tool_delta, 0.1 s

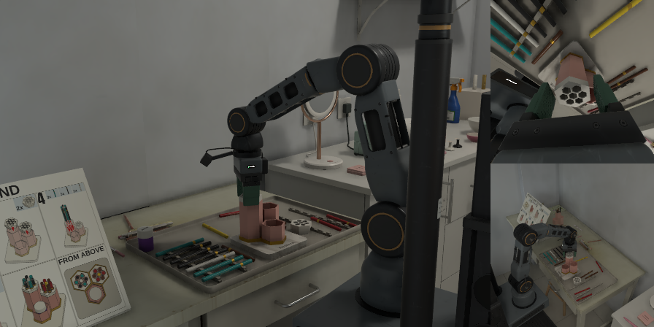R -2 404 1260, 0 100 0, -19 0 98, 66. Base. Camera 537, -1 25 97, 100 2 0

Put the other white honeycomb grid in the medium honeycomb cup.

R500500491 B500500500
